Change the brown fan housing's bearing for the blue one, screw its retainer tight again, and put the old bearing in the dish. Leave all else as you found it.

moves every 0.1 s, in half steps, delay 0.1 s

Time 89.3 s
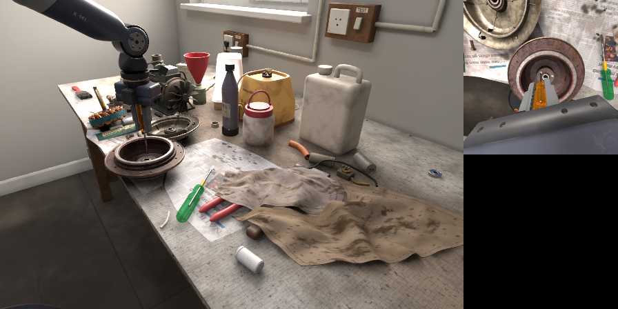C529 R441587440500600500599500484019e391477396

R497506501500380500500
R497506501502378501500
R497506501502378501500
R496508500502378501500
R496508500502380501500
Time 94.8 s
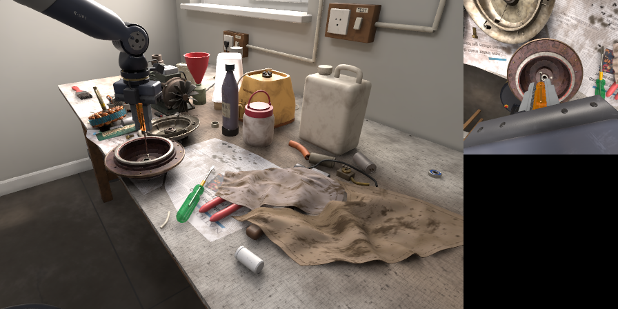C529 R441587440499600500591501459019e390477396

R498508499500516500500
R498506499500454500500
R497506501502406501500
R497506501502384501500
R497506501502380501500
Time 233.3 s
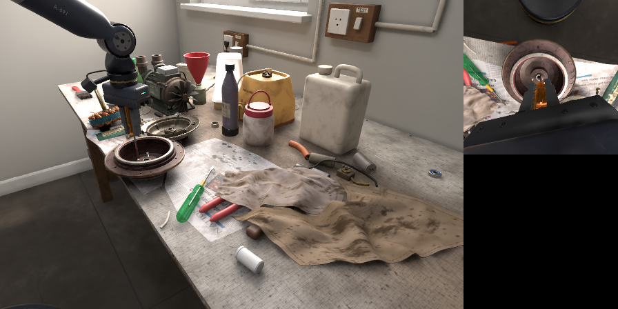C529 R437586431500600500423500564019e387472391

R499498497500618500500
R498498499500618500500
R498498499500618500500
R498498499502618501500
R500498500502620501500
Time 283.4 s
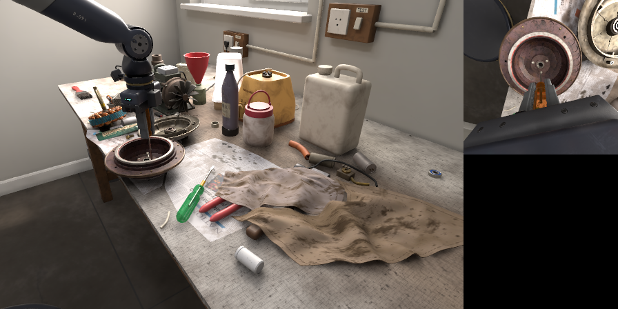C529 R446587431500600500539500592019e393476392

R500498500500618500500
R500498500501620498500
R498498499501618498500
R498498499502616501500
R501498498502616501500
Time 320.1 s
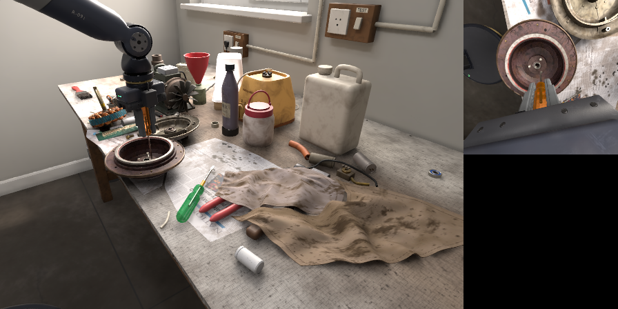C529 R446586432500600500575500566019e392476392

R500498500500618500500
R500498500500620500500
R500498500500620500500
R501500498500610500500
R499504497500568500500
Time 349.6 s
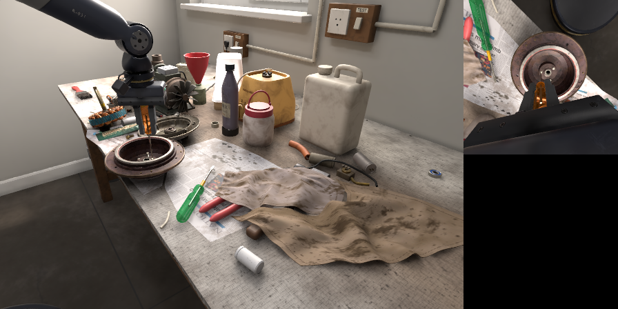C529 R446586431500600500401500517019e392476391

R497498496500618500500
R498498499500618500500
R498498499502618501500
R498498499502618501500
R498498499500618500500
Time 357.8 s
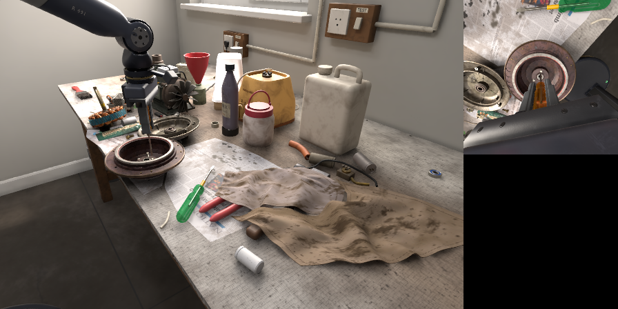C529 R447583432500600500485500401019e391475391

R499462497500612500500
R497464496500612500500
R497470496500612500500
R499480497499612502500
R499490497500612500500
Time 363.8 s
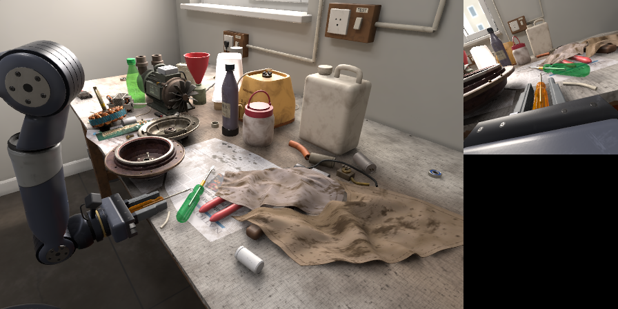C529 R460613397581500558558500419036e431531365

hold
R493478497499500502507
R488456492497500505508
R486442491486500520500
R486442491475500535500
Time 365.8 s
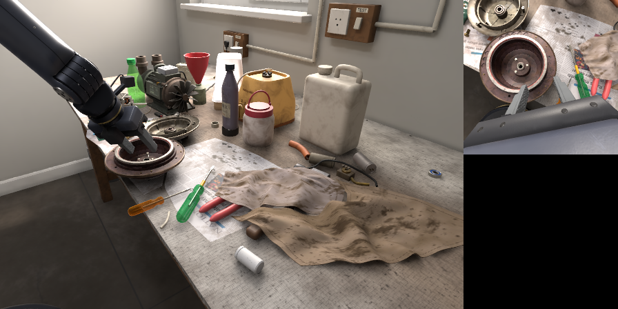C529 R447588416524588542597481484059e389466374

R486496540469458505503
R485496542466454506500
R485494542464454507500
R487492542464454507500
R488496541466454506504
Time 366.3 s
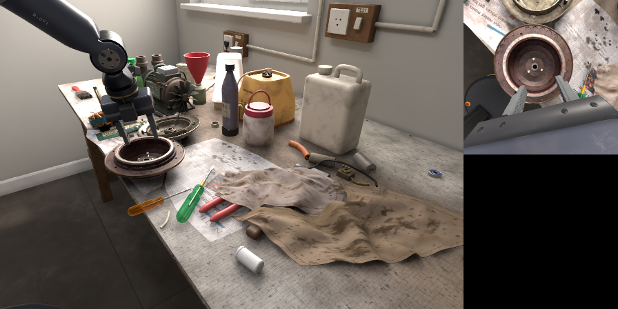C529 R444587427507598520596488526062e389469382

R490518535471460506500
R492538527478468505500
R495546515488482503500
R497538505496494500500
R498522499
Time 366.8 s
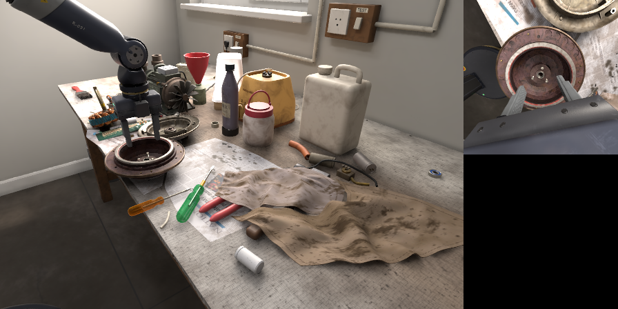C529 R442596434500600500585500553066e393479396

hold
hold
hold
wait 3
R501520498
R501540498500498500500
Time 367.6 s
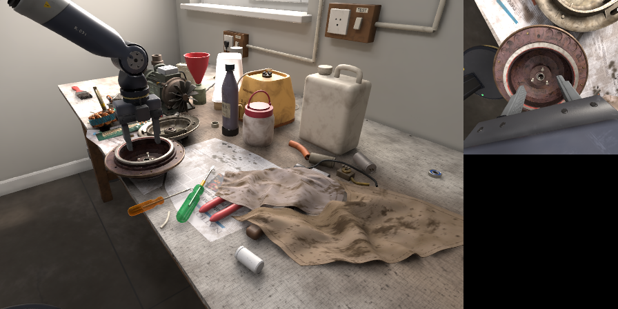C529 R442597434500600500585500553066e393479396

R501546498
R499538497
R499526497
R498514499
R500510500
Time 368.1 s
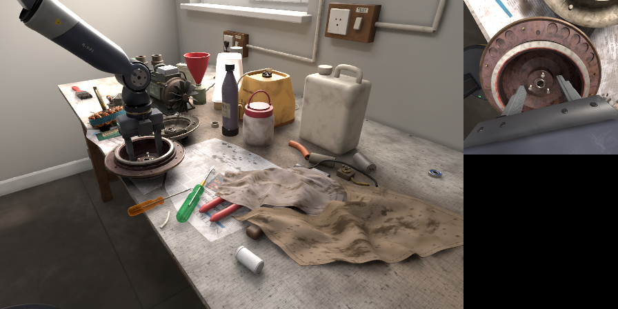C529 R442607434500600500584500554066e398486399

R498508499
R499504497
hold
R499498497500500500497
R498498499500500500496
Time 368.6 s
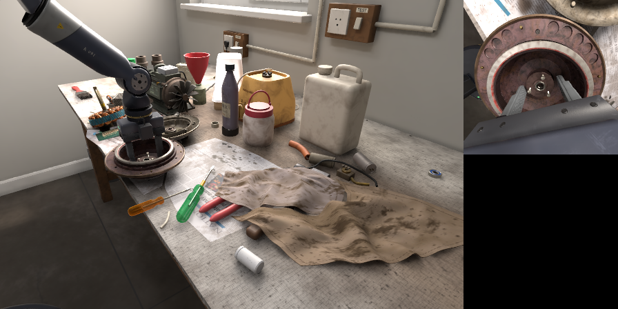C529 R442609434500600500584500554066e398486399

R498498499500500500509
R499500497500500500497
hold
R501498498
R500498500500500500497
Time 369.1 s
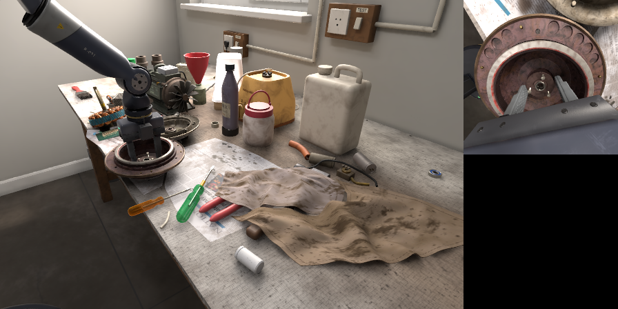C529 R442609434500600500584500554059e398487399

R498498499
R500498500500500500497
hold
hold
R500498500503500499496
R500498500503500499509
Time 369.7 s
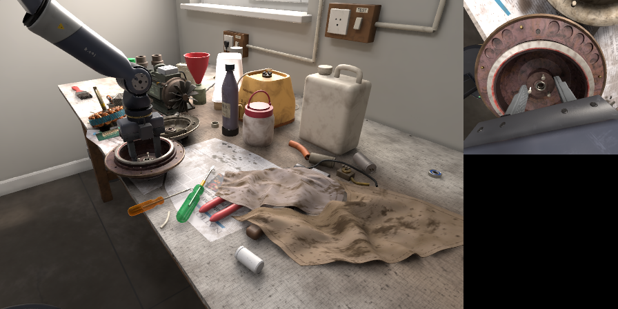C529 R442609434500600500584501554055e398487399

hold
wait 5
R499496497
R498494499
R498492499
R498492499
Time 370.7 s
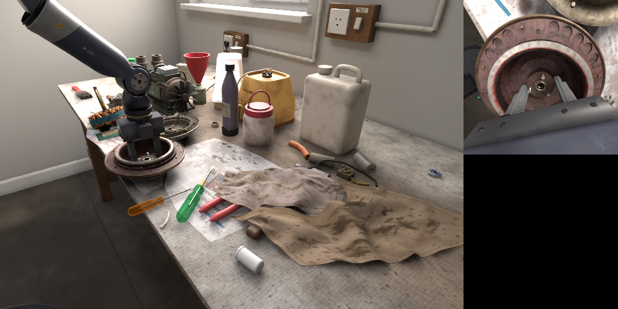C529 R442608434500600501584500554056e398486399

R499492497
R499490497
R499488497
R498486499
R498486499
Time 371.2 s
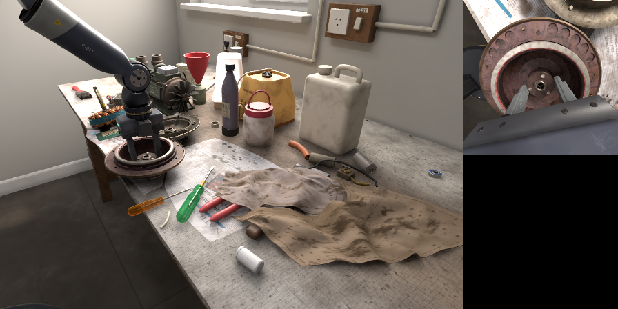C529 R442606434500600501584500554056e397485398

R499486497
R501486498
R501486498
R499490497
R499492497
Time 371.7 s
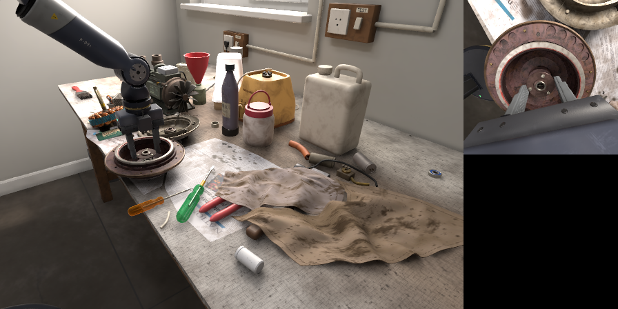C529 R442603434500600500584500554056e396483398

hold
hold
hold
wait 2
R498478499500500500508
R500458500
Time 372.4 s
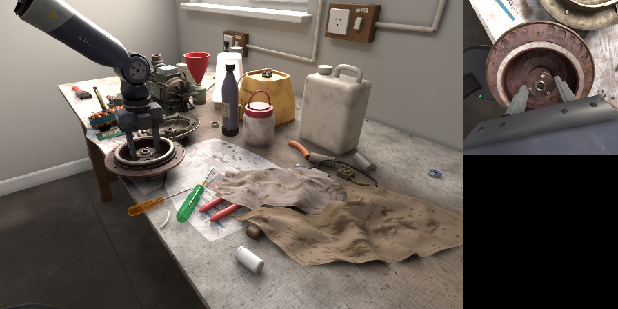C529 R442601434500600500584500554056e395482397

R511454505
R526464514
R541480526
R550494530
R552502531
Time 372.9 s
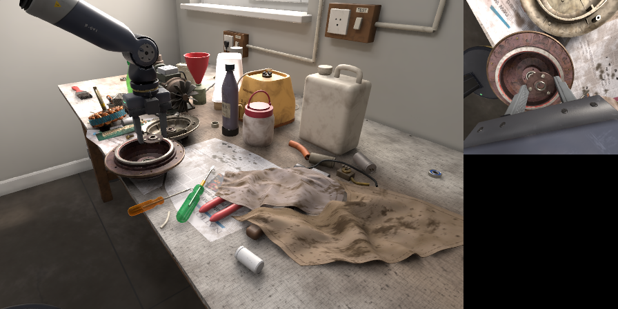C529 R449593439500600500584500554055e395482397

R546504528
R529510518
R512514508
R502514501
R500512500
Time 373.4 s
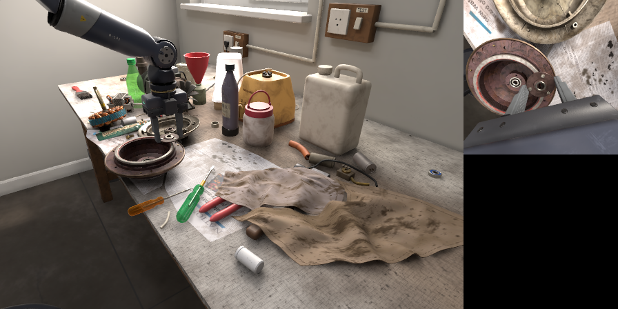C529 R457596444500600500584500554055e401491400

R499508497
R499504497
R499502497
R498504499500500500514
R498502499500500500511
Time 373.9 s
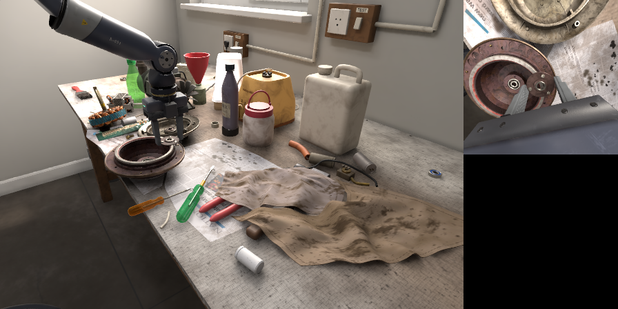C529 R457598444500600500584500554056e402492401

hold
hold
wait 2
R501484498
R501468498
R501446498
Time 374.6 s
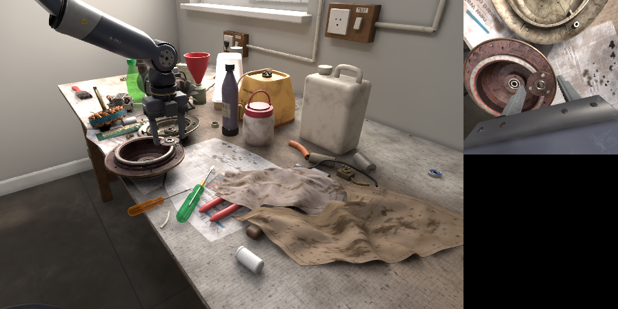C529 R457595444500600500584500554066e401491400

R499434493503502499497
R493438472510520498500
R486454449517538497497
R485476433521550497500
R485498427524556496497
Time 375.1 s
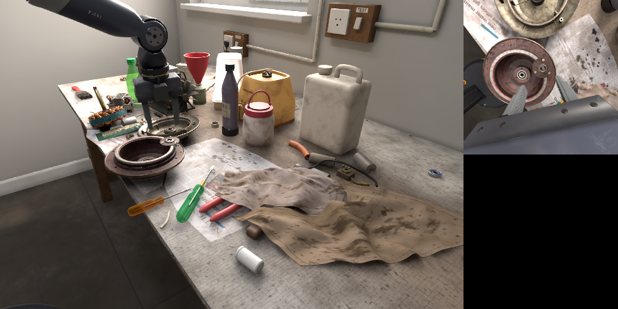C529 R456582437503600509593494537061e396480393

R485508424526558497500
R485506424527556495497
R485506424525556494500
R485506423524558496497
R486506425524556496500
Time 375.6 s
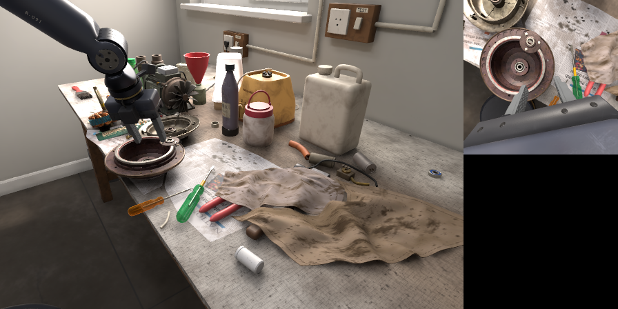C529 R452584416518594528597488480052e390467377

R486508425525556494497
R487506428524552496500
R488504435521546497500
R492506452517534497500
R495508464513526495497
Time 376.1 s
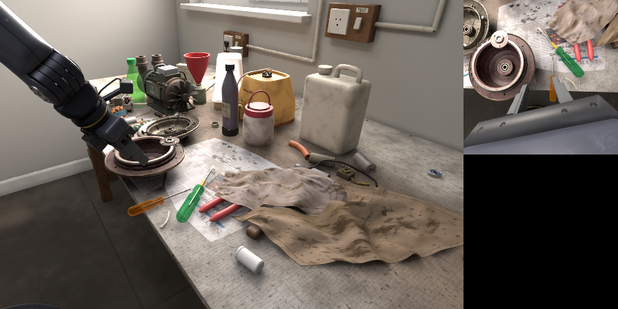C529 R448586397537586535576494435049e386463366

R495508473511520494500
R495508478512516493500
R496512480513512491500
R495516482514512489500
R495526482520512481500
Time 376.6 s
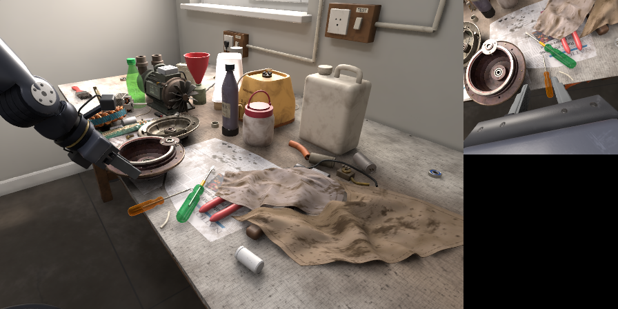C529 R447590390549578539563499423046e390464362

R496532480525512474503
R498538481525508470500
R496540489522504466497
R496532494518502471500
R495524496515500478500
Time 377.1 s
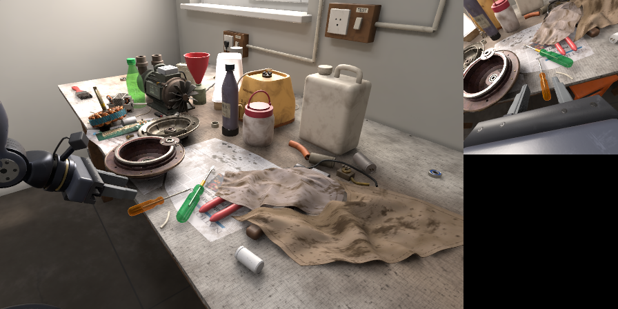C529 R446600387569553549558500419046e412485358

R498512499510500489500
R498504499504500495500
hold
hold
R499498502500500500503
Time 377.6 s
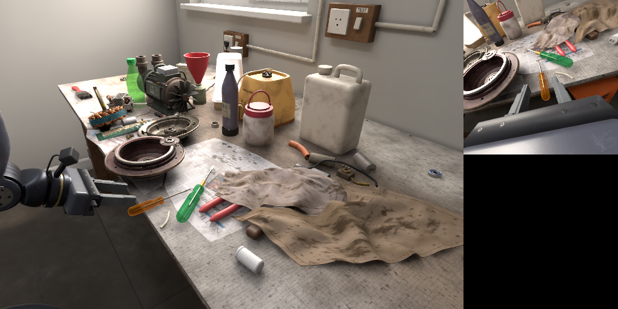C529 R445601386572547551558500419046e417491357

hold
R500500500500500500497
R498500499
hold
hold
R500498500
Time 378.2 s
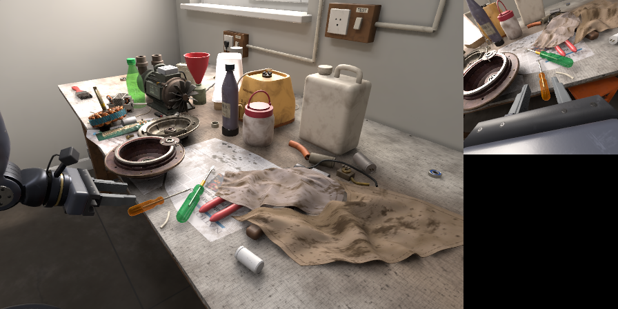C529 R446601386572547551558500418045e417491357

hold
R500498500500500500503
hold
R500502500502500496495
R504510502506500492500
R506516505511498485496
R510520507515498478500
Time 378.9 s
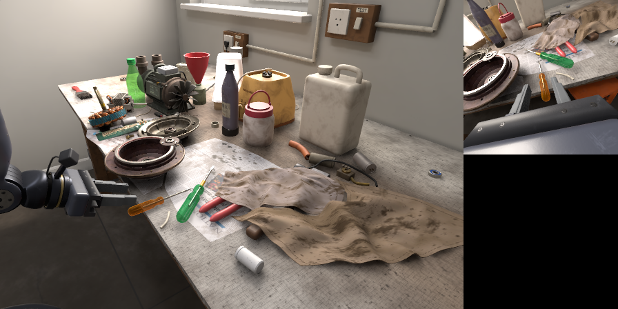C529 R446602387573544552558500418043e419494357

R513524506519500474500
R513528506520500472500
R510528507520500472500
R510526507520500472503
R515522511518500475493
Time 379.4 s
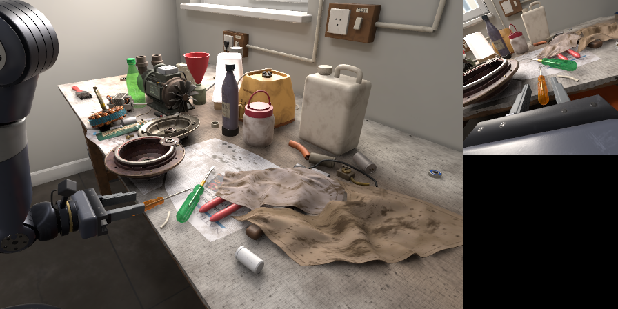C529 R450610389580513558559500419044e431525356

R526514521512500484500
R535508525506500492493
R533504524
R525502518
R516498512500500500500
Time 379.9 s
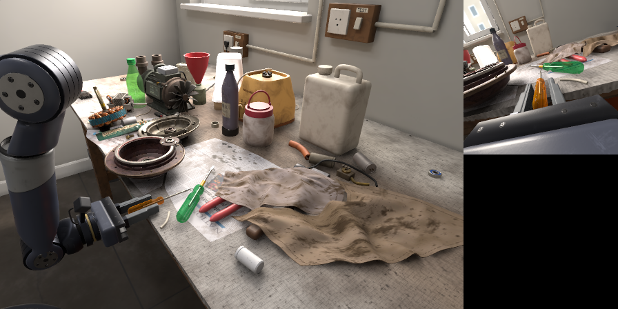C529 R457613394581500559559500419033e431532361

R512498508500500500496
R509498509
R507498508
hold
hold
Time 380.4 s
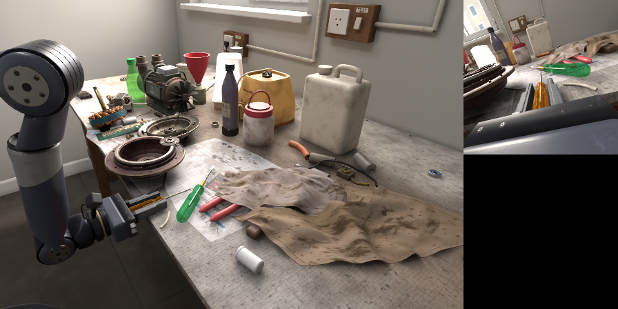C529 R460613397581500559559500419029e431530365

R499498497500500500471
hold
hold
hold
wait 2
R501480503498500504500
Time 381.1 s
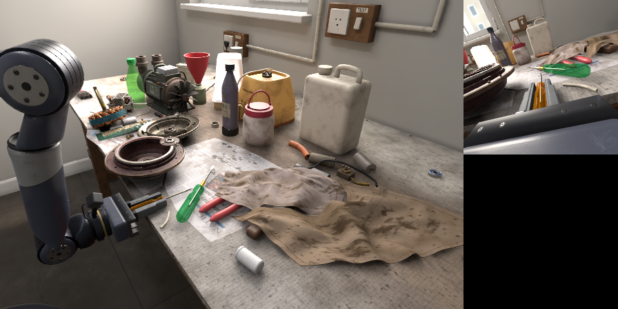C529 R460613397581500559559500419019e431530364

R505458504494500508500
R512438508484500521500
R517428515476500533500
R510422520471500539500
R502424523469500543500
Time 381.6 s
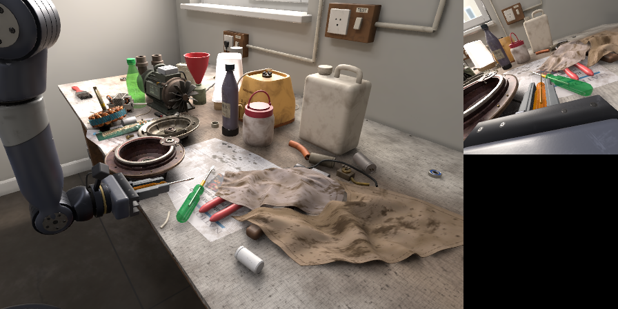C529 R463601399579518558559500419019e424506366

R493428525469500543500
R484434525470498541500
R478444523470492532500
R480452519471486524500
R482464516471478511500
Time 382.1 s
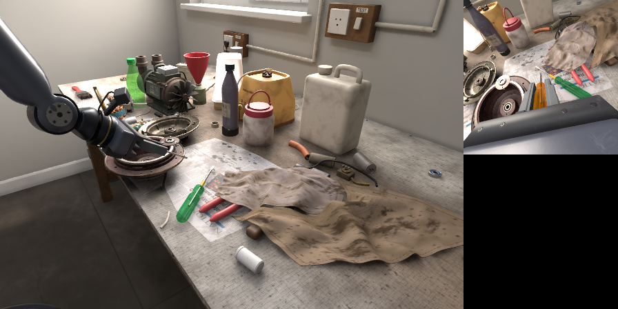C529 R460581407561563548563498422019e390465369

R481476513471466500500
R477486516474456490500
R475494517475448486500
R472498518475444484500
R473498516475444484500
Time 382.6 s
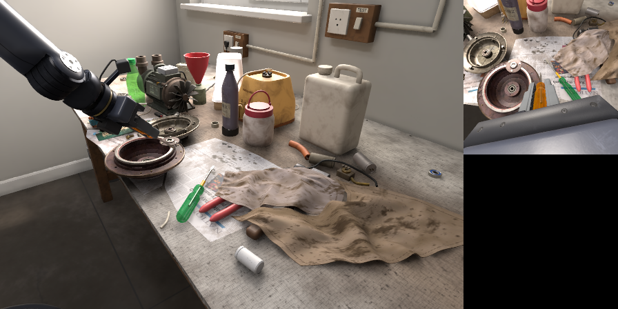C529 R455576411547573550585476454019e384462368

R473498516475444484500
R474498514476446485500
R474496514477446483500
R474496512475446482500
R474498512475444484500
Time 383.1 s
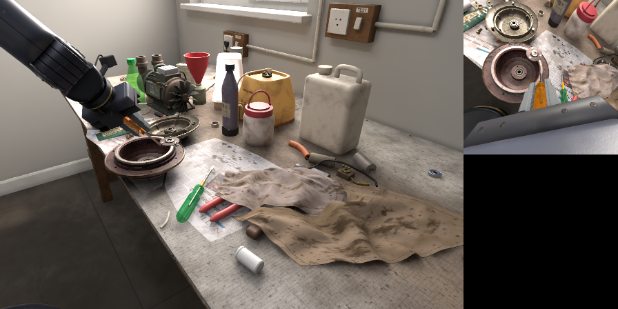C529 R448576415534578553591458503019e382461368

R474498512475444484500
R474498512475446484500
R474498512475446484500
R475496511475446484500
R475498511476448485500
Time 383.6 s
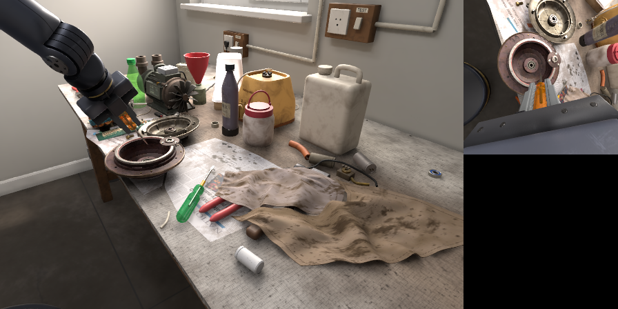C529 R441575419520586547567453558019e380460370

R483514518475454488500
R494532528474462494500
R500540529478476499500
R505536522484492501500
R505522513
